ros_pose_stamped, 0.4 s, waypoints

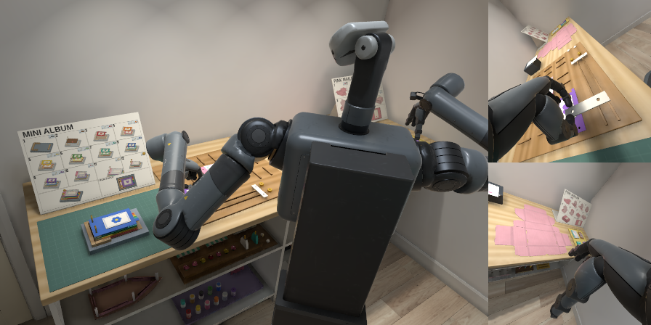R 538 -282 338, 0 0 -100, 100 0 0, 96, tips 17 -13 122, 29 106 123, 6 107 125, -18 107 121. L 271 479 96, 0 0 -100, -83 56 0, 6, tips 17 -30 108, 25 -60 109, 6 -45 64, -14 -42 57. Base. Camera -700 115 847, 84 15 -52, 21 -97 7
right_pose: {position: {x: 0.5379, y: -0.2818, z: 0.3382}, orientation: {x: -0.707, y: -0.707, z: 0.000, w: 0.001}}
right_gripper: {position: 0.0960}
right_thumb: {thumb_x: 0.0168, thumb_y: -0.0127, thumb_z: 0.1219}
right_index: {index_x: 0.0291, index_y: 0.1060, index_z: 0.1235}
right_middle: {middle_x: 0.0056, middle_y: 0.1070, middle_z: 0.1246}
right_ring: {ring_x: -0.0180, ring_y: 0.1068, ring_z: 0.1211}
left_pose: {position: {x: 0.2709, y: 0.4789, z: 0.0955}, orientation: {x: 0.468, y: -0.884, z: -0.002, w: 0.002}}
left_gripper: {position: 0.0061}
left_thumb: {thumb_x: 0.0174, thumb_y: -0.0296, thumb_z: 0.1078}
left_index: {index_x: 0.0251, index_y: -0.0597, index_z: 0.1089}
left_middle: {middle_x: 0.0056, middle_y: -0.0447, middle_z: 0.0637}
left_ring: {ring_x: -0.0135, ring_y: -0.0424, ring_z: 0.0570}
base: {forward: 0.0000, left: 0.0000, turn_left: 0.000}

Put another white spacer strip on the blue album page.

right_pose: {position: {x: 0.5380, y: -0.2819, z: 0.3382}, orientation: {x: -0.707, y: -0.707, z: 0.000, w: 0.001}}
left_pose: {position: {x: 0.1765, y: 0.5916, z: 0.0976}, orientation: {x: 0.468, y: -0.884, z: -0.002, w: 0.002}}
left_gripper: {position: 0.0000}
left_thumb: {thumb_x: 0.0185, thumb_y: -0.0364, thumb_z: 0.1052}
left_index: {index_x: 0.0251, index_y: -0.0536, index_z: 0.1059}
left_middle: {middle_x: 0.0056, middle_y: -0.0447, middle_z: 0.0636}
left_ring: {ring_x: -0.0134, ring_y: -0.0425, ring_z: 0.0569}
